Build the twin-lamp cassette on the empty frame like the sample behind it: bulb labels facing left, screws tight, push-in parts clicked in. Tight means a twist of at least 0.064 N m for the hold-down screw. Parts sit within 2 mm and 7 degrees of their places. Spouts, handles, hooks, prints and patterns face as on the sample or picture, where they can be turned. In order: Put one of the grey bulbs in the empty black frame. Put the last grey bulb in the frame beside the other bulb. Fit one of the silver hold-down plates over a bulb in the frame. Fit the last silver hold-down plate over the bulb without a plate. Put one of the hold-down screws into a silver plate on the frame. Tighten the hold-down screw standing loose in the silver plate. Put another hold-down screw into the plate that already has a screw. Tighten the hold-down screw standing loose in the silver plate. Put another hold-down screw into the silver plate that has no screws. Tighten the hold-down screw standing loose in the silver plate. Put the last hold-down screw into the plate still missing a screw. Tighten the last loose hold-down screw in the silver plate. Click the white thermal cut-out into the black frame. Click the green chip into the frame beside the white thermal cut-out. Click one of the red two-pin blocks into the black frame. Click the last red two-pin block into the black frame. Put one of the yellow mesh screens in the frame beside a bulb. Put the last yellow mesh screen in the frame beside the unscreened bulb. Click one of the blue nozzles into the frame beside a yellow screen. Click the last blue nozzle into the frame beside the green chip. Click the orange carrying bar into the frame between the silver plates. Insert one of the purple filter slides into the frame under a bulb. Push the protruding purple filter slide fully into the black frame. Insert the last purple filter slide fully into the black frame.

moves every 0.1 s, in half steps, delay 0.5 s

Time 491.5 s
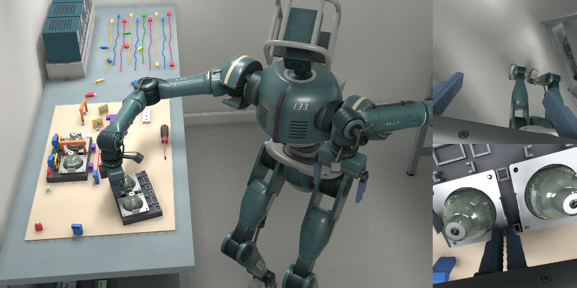C539 R413832599500600500502500400007e436778670 L575763525499600500420499559110e643720554

R500500500500614500500
R500500500500616500500
R500500500500616500500
R500500500500616500500
R500500500500616500500e500500500
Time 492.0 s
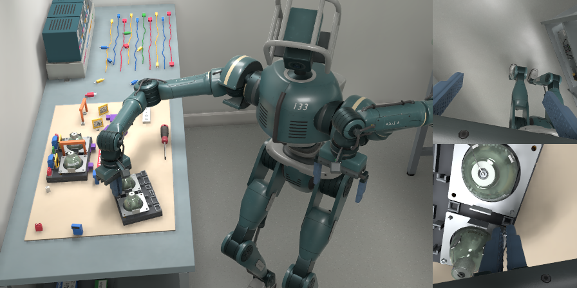C539 R413832599500600500422500438007e436779670 L575763525499600500420499559110e643720554

R500500500500616500500
R500500500500616500500
R500500500500616500500
R500500500500616500500
R500500500500616500500
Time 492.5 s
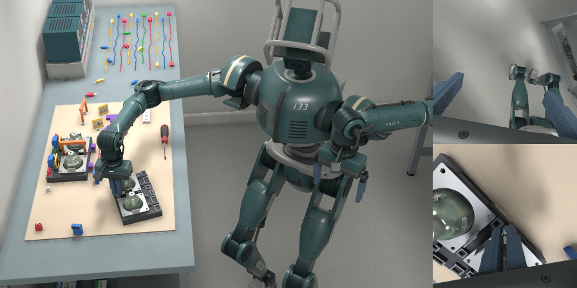C539 R413832599500600500407500536007e436780670 L575763525499600500420499559110e643720554

R500500500500616500500
R500500500500616500500
R500500500500616500500
R500500500500616500500e500500500
R501500498500616500500
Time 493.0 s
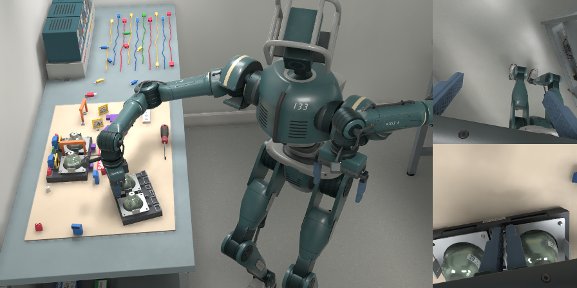C539 R413832599500600500483500598007e436781670 L575763525499600500420499559110e643720554

R501500498500616500500
R501500498500600500510
R500500500500524500506
R500500500498440499500
R500500500498394499500
